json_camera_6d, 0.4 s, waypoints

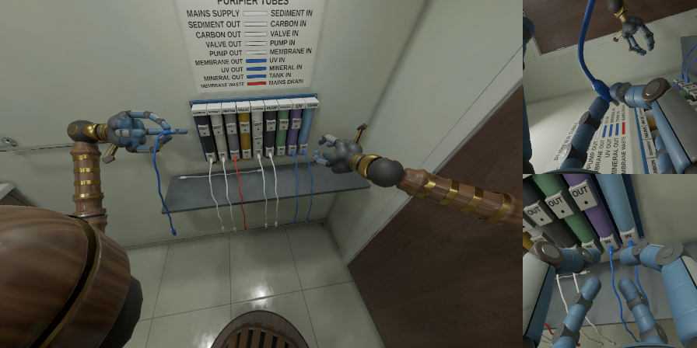R 264 -105 733, -28 -36 89, 46 76 45, 39, tips 0 -29 179, 30 1 179, 0 30 179, -30 0 179. L -310 -135 566, 100 1 -7, 1 97 26, 7, tips 0 14 178, 116 0 177, 1 -13 178, -116 0 177. Base. Head 15 44. Camera 1585, 0 -72 -70
{"right": {"position": [0.264, -0.105, 0.733], "rotation": [0.840, -0.540, 0.046, 0.464, 0.761, 0.452], "gripper": 0.039, "thumb": [0.000, -0.029, 0.179], "index": [0.030, 0.001, 0.179], "middle": [0.000, 0.030, 0.179], "ring": [-0.030, 0.000, 0.179]}, "left": {"position": [-0.310, -0.135, 0.566], "rotation": [-0.069, 0.261, -0.963, 0.006, 0.965, 0.261], "gripper": 0.007, "thumb": [0.000, 0.014, 0.178], "index": [0.116, 0.000, 0.177], "middle": [0.001, -0.013, 0.178], "ring": [-0.116, 0.000, 0.177]}, "base": [0.000, 0.000, 0.000], "head": [0.263, 0.766]}

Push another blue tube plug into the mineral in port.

{"right": {"position": [0.293, -0.106, 0.720], "rotation": [0.845, -0.533, 0.054, 0.453, 0.766, 0.456], "gripper": 0.040, "thumb": [0.000, -0.029, 0.179], "index": [0.030, 0.001, 0.179], "middle": [0.000, 0.030, 0.179], "ring": [-0.030, 0.000, 0.179]}, "left": {"position": [-0.196, -0.128, 0.598], "rotation": [-0.112, 0.329, -0.938, 0.156, 0.938, 0.310], "gripper": 0.000, "thumb": [0.000, -0.005, 0.167], "index": [0.116, 0.000, 0.177], "middle": [-0.002, 0.013, 0.160], "ring": [-0.116, 0.000, 0.177]}, "base": [0.000, 0.000, 0.000], "head": [0.261, 0.767]}
